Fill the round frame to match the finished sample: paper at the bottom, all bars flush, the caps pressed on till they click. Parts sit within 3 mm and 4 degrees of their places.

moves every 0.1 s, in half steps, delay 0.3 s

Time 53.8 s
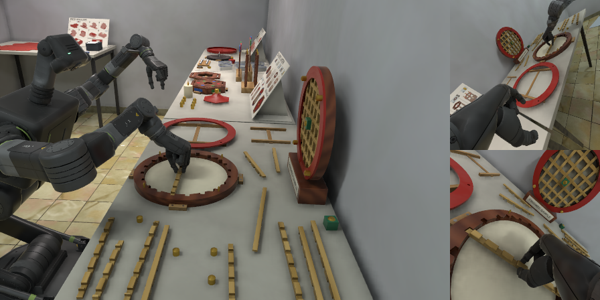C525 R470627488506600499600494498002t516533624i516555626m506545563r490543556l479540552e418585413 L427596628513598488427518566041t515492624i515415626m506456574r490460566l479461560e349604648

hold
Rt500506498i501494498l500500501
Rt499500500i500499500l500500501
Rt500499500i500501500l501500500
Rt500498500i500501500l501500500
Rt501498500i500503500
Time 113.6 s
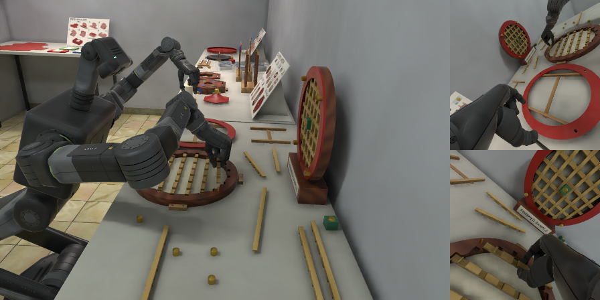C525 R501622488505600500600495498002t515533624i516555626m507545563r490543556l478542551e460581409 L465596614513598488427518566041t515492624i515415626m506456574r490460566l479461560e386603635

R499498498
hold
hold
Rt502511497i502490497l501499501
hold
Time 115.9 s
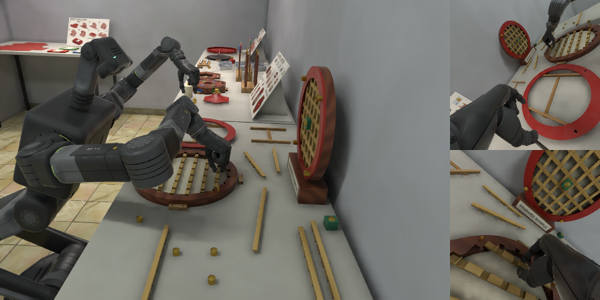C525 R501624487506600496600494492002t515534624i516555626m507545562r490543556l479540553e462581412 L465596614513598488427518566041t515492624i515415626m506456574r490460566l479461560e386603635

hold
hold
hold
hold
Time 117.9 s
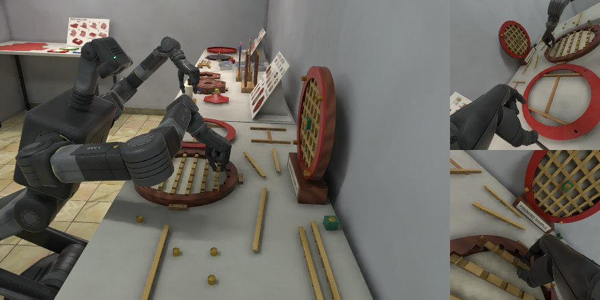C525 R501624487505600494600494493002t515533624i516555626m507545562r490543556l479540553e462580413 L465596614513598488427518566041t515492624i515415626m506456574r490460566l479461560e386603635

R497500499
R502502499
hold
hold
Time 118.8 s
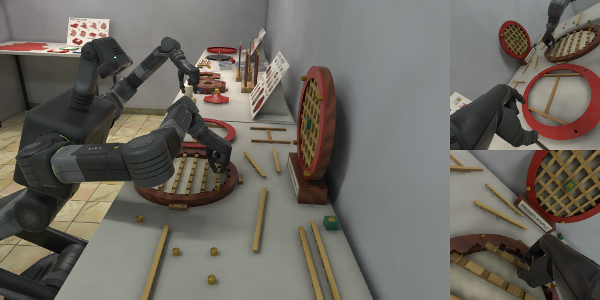C525 R501625487505600494600495494002t515533624i516555626m507545562r490543556l479540553e462581413 L465596614513598488427518566041t515492624i515415626m506456574r490460566l479461560e386603635

R503498501
R505498497
R503498496
R497500495
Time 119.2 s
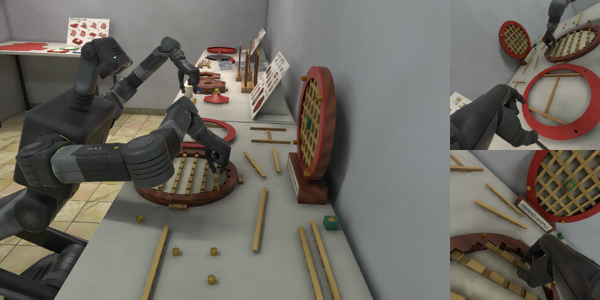C525 R501625488505600494600495494002t515533624i516555626m507545562r490543556l479540553e462581413 L465596614513598488427518566041t515492624i515415626m506456574r490460566l479461560e386603635

R494500496
R495500498
R496500500
R498504501
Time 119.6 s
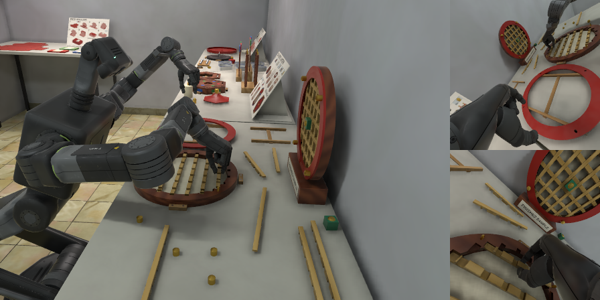C525 R501626487505600494600495494002t515533624i516555626m507545562r490543556l479540553e462582413 L465596614513598488427518566041t515492624i515415626m506456574r490460566l479461560e386603635

R499506498
R499510498
R499510498
R499498498
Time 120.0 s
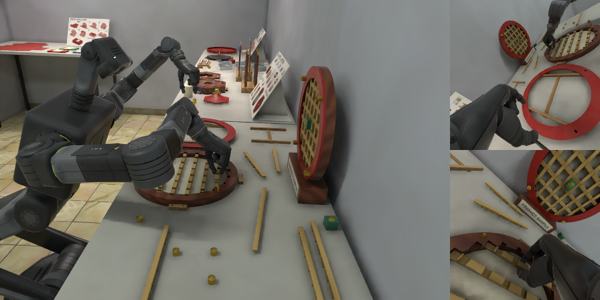C525 R501626488505600494600495494002t515533624i516555626m507545562r490543556l479540553e462582413 L465596614513598488427518566041t515492624i515415626m506456574r490460566l479461560e386603635

hold
hold
hold
hold
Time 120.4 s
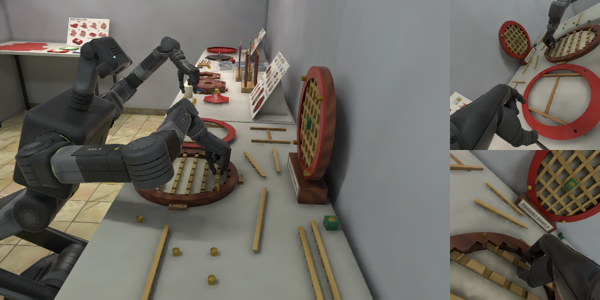C525 R501626487505600494600495494002t515533624i516555626m507545562r490543556l479540553e462582413 L465596614513598488427518566041t515492624i515415626m506456574r490460566l479461560e386603635

R497498499
R497494499
R497490499
R497484499
R499484498
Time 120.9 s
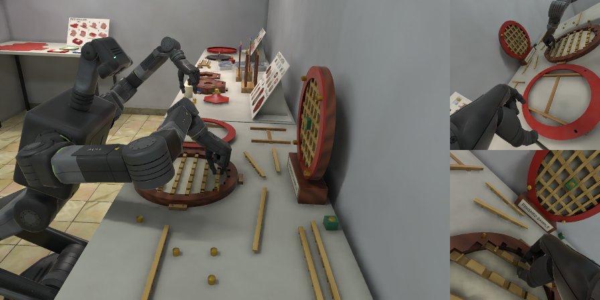C525 R501626487505600494600495494002t515533624i516555626m507545562r490543556l479540553e462582413 L465596614513598488427518566041t515492624i515415626m506456574r490460566l479461560e386603635

R499486498
R499490498
hold
hold
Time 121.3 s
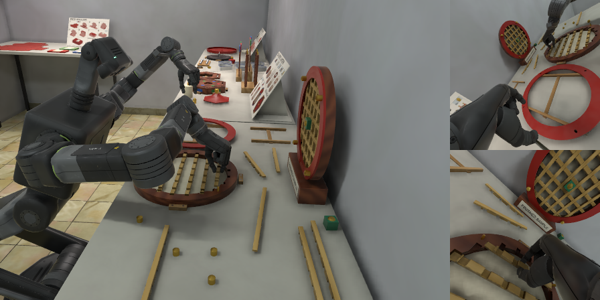C525 R501624488505600494600495494002t515533624i516555626m507545562r490543556l479540553e462581413 L465596614513598488427518566041t515492624i515415626m506456574r490460566l479461560e386603635

hold
hold
R498498496504500498500
R498498496506502499500
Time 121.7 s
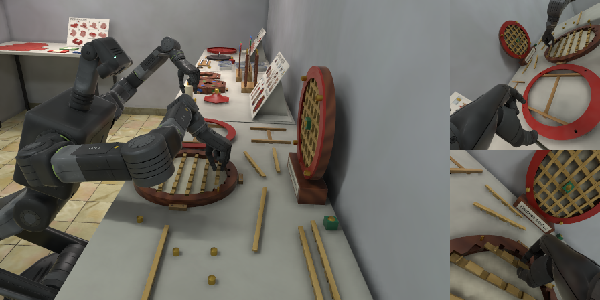C525 R501623488505600494600495494002t515533624i516555626m507545562r490543556l479540553e462581413 L465596614513598488427518566041t515492624i515415626m506456574r490460566l479461560e386603635

R498500496506502499500
R498504496504500500500
R499506498
R496504497
R496502500
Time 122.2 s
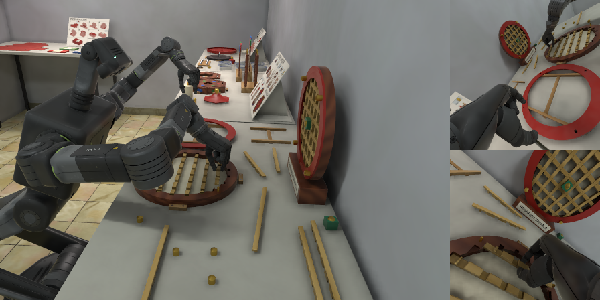C525 R501624487505600497600495493002t515533624i516555626m507545562r490543556l479540553e462582412 L465596614513598488427518566041t515492624i515415626m506456574r490460566l479461560e386603635

R497500499
R502500499
R504500498
hold
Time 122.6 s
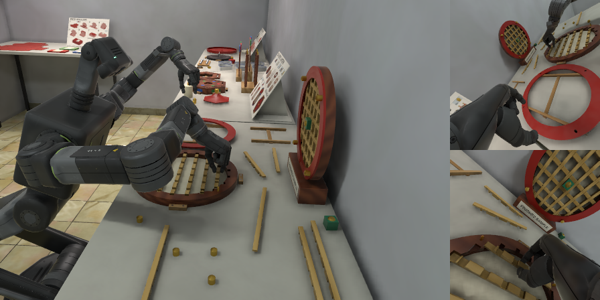C525 R501625487505600497600495494002t515533624i516555626m507545562r490543556l479540553e462582411 L465596614513598488427518566041t515492624i515415626m506456574r490460566l479461560e386603635

R496498497
hold
R493500499
hold
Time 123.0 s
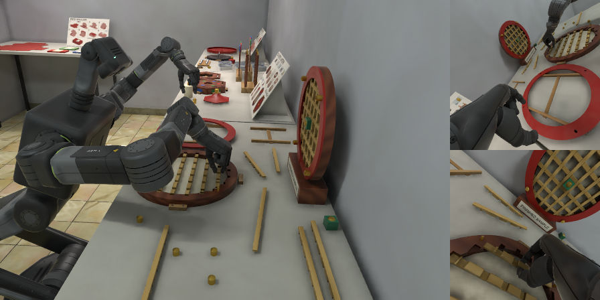C525 R501625487505600497600495494002t515533624i516555626m507545562r490543556l479540553e462583411 L465596614513598488427518566041t515492624i515415626m506456574r490460566l479461560e386603635

R498500501
R504498500
R505500497
hold
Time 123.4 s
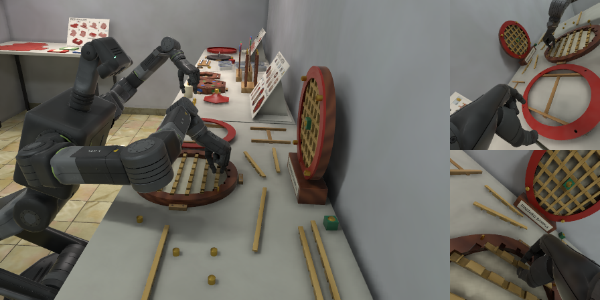C525 R501625487505600497600495494002t515533624i516555626m507545562r490543556l479540553e462583411 L465596614513598488427518566041t515492624i515415626m506456574r490460566l479461560e386603635

R497500495
R496500495
R495500498
R496500500
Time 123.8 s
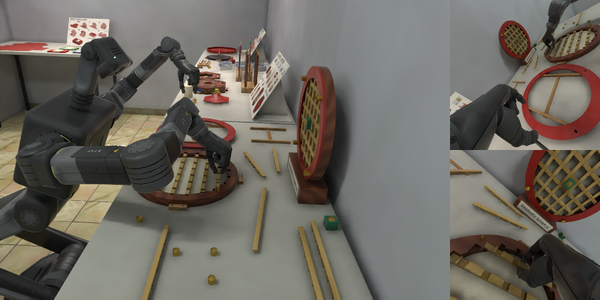C525 R501626487505600497600495494002t515533624i516555626m507545562r490543556l479540553e462583411 L465596614513598488427518566041t515492624i515415626m506456574r490460566l479461560e386603635

R497504499
R497508499
R497508499
R497506499
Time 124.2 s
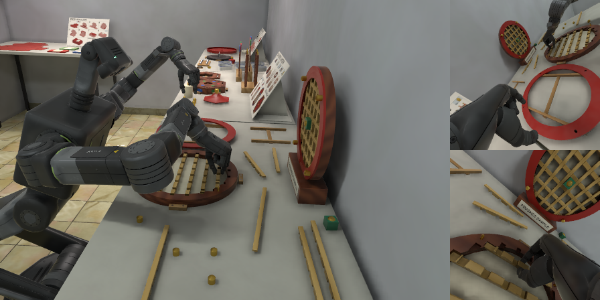C525 R501626487505600497600495493002t515533624i516555626m507545562r490543556l479540553e462583411 L465596614513598488427518566041t515492624i515415626m506456574r490460566l479461560e386603635

hold
R499500498
hold
hold
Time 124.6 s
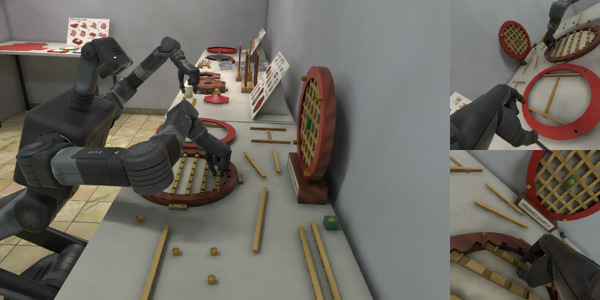C525 R501628487505600497600495493002t515533624i516555626m507545562r490543556l479540553e462584411 L465596614513598488427518566041t515492624i515415626m506456574r490460566l479461560e386603635

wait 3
R499500498
hold
hold
Rt501506498i501495498
Rt500499500i500499500
Ri500501500
Rt500498500i500501500
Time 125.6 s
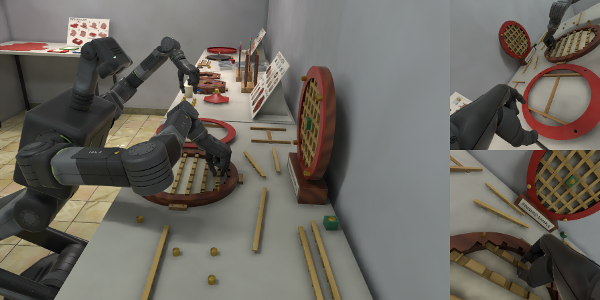C525 R501628487505600497600495494002t515533624i516555626m507545562r490543556l479540553e462585411 L465596614513598488427518566041t515492624i515415626m506456574r490460566l479461560e386603635

Rt500497500i500502499
Rt500496500i499503500
Rt500490500i499512499m500499504r500499502l500500502
Rt500487500i499512500r500498506l500500503
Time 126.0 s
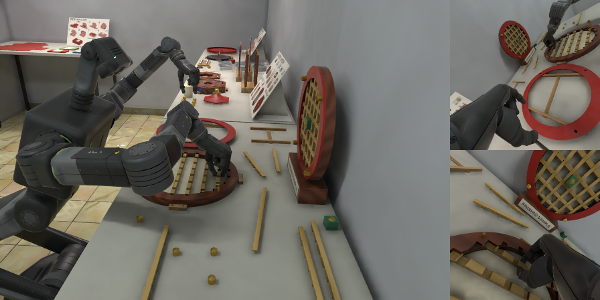C525 R501628487505600497600495493005t515532624i516557626m507545562r490543556l479540553e462585411 L465596614513598488427518566041t515492624i515415626m506456574r490460566l479461560e386603635

Rt500487501i500509500m500499508r500500505l500499503
Rt500489501m500500505r500499503
Ri499506501m500501504r500500502l500500502
R501500497t500494500i499506501m500500502r500500502l500500502
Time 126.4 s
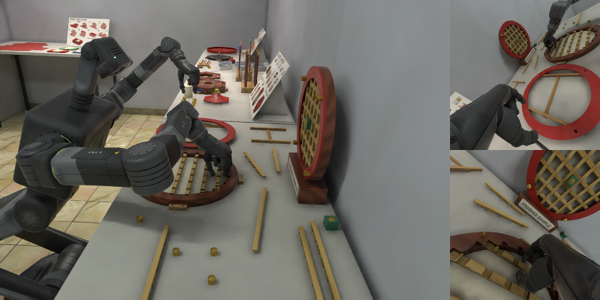C525 R501628487505600497600495494018t515521624i516565625m507544569r490541561l478539556e462585411 L465596614513598488427518566041t515492624i515415626m506456574r490460566l479461560e386603635

Ri499507501m499500502r500500502
Rt500496500i499508501m499500502r500500502l501500502
R499498498i499509501m500500502r500500502
R499496498t500497501i499510501m500500502r500500502
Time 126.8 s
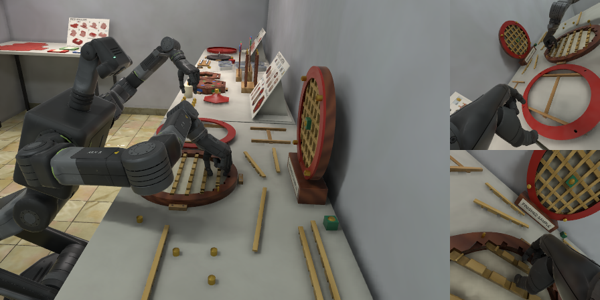C525 R501628487505600497600495494021t515519624i516565625m506544572r490541564l478539558e462585411 L465596614513598488427518566041t515492624i515415626m506456574r490460566l479461560e386603635

R499482498t500498501r500499501l500500501
R501458497i498511501r500499501e495474503
R507432483502502499500
R520416459502504499500t500504500i499504500
R534430428502506499500t500506500i501496500
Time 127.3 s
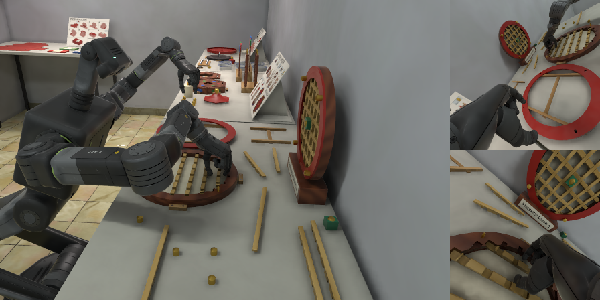C525 R501625487505600497600495493026t515517625i515572626m506544574r490540566l479539559e462583411 L465596614513598488427518566041t515492624i515415626m506456574r490460566l479461560e386603635

R548458403502506499500t500506500i501494500
R557486389502506499500i501494500e466510436
R559498384502508499500
R558498387502508499500
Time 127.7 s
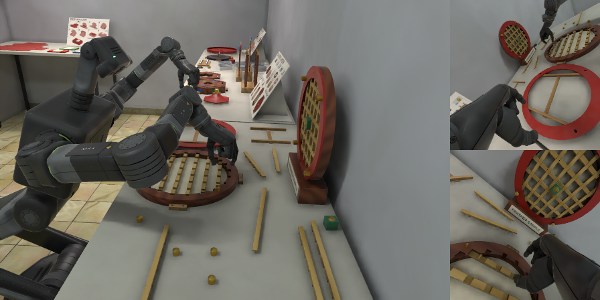C525 R506613479505600498599494491023t515521625i515574626m506544574r490540566l479539560e457579404 L465596614513598488427518566041t515492624i515415626m506456574r490460566l479461560e386603635

R557498385502508499500
R556504388502508499500
R557516389502508499500e476520465
R545534411502506499500
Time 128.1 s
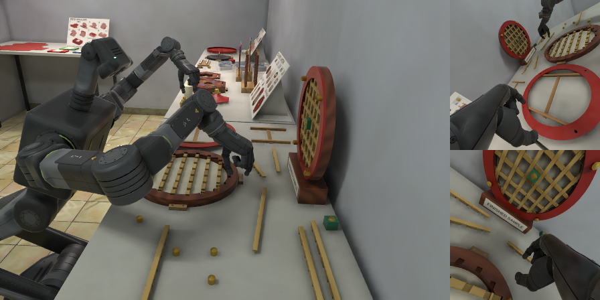C525 R518613457505600499599495486018t515524625i515570626m506544574r490540566l479539560e451582392 L465596614513598488427518566041t515492624i515415626m506456574r490460566l479461560e386604635

R529550441
R511550472499502498500
R503536492
R499516498
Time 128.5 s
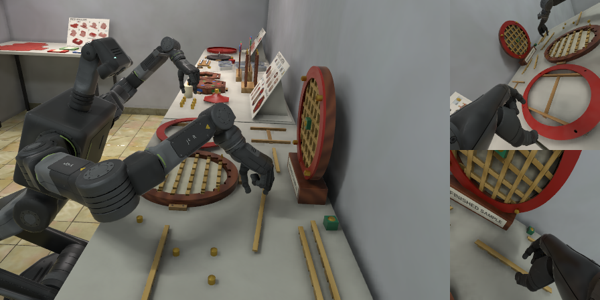C525 R529618438505600500598495482018t515524625i515570626m506544574r490540566l479539560e447587386 L465596614513598488427518566041t515492624i515415626m506456574r490460566l479461560e386604635

R497506499
hold
hold
hold
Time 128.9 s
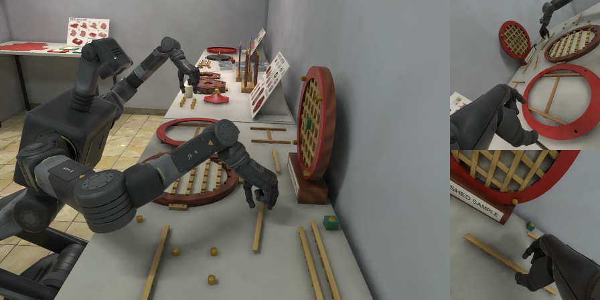C525 R529623437506600499598494481018t515524625i515570626m506544574r490540566l479539560e447590386 L465596614513598488427518566041t515492624i515415626m506456574r490460566l479461560e386604635

R498512501t500504500i500496500
R498526501t500506500i500494500
R498532501499500503500t500506500i500494500
R499526498t500506500i500493500
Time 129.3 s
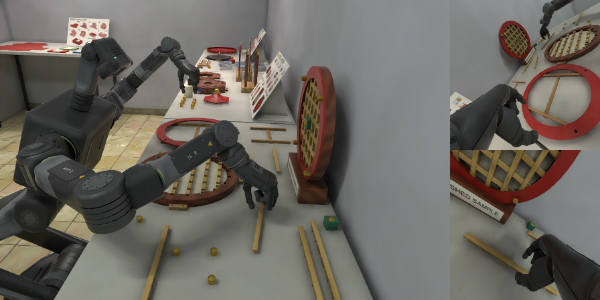C525 R529624437506600499598494481017t515524625i516569626m506544574r490540566l479539560e447590386 L465596614513598488427518566041t515492624i515415626m506456574r490460566l479461560e386604635

R499516498t500506500i500493500
R497510499t500506500i501493500
Rt500506499i501493499
Rt500502499i501497499
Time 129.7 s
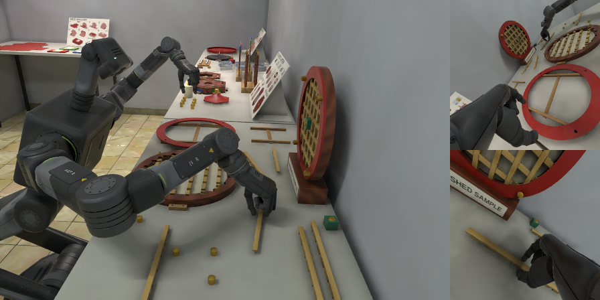C525 R529630437504600499598495481006t515532625i516561626m506544574r490540566l479539560e447592386 L465596614513598488427518566041t515492624i515415626m506456574r490460566l479461560e386604635

Rt500506498i501493498r500500499
Rt500510497i501489497m500500497r500500497l500500497
Rt501512496i502488496l501500497
Rm500500497r500500497
Ri502489496m500500497r500500497l501501498
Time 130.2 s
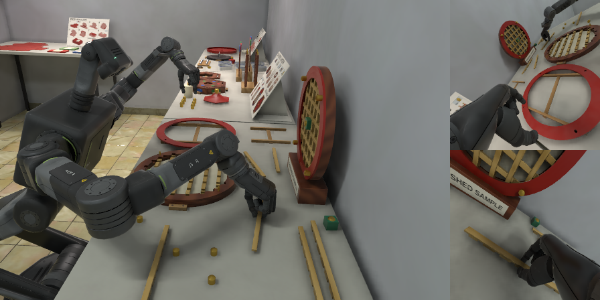C525 R529630437504600499598495481001t515535625i516557626m506544573r490540565l479539559e447593385 L465596614513598488427518566041t515492624i515415626m506456574r490460566l479461560e386604635

R499484498t501511497m500500497l501501498
R499460498m500500497r500500497l500500498e500478504
R494428505501492497500m500500497r500500497l500500498e497466504
R481406516501480497500e491458500
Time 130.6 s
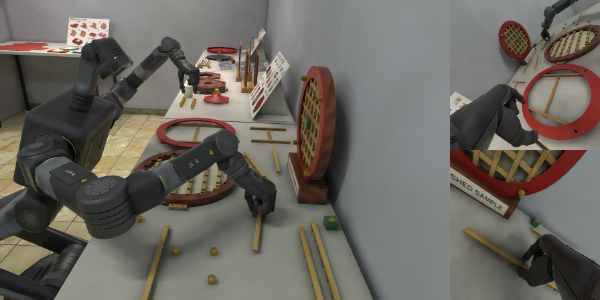C525 R529629437504600499598496481001t515535624i516557626m506544569r490540561l479540555e447592386 L465596614513598488427518566041t515492624i515415626m506456574r490460566l479461560e386604635

R466414530500462500500m500500497r500501497l500501498e488472495
R451442546500444500500e485490487
R441476558500432500500m500500497l500501498e486506485
R439492561500426500500e485512483
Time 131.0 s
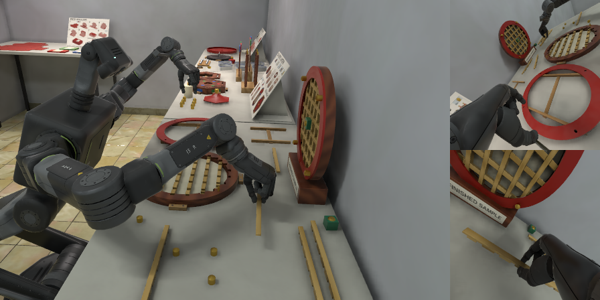C525 R527615440505600500600495493001t515535625i516557626m506544566r490540558l479540553e446586385 L465596614513598488427518566041t515492624i515415626m506456574r490460566l479461560e386603635

R436496565501426502500t502511497m500501498r499501499l500501499
R432498569501426502500
R427498574503428501500
R421498579502428499500r500502499
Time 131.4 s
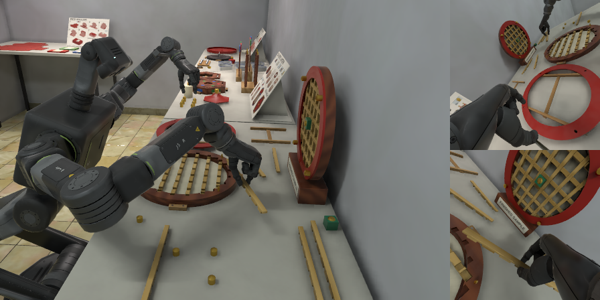C525 R515612452505600501592495538001t515535625i516557626m506545563r490541557l478541551e443587382 L465596614513598488427518566041t515492624i515415626m506456574r490460566l479461560e386603635

R417498585502430499500
R414498589500432500500e525504523
R414500592501436502500e531502532
R414498592501436502500e537502540
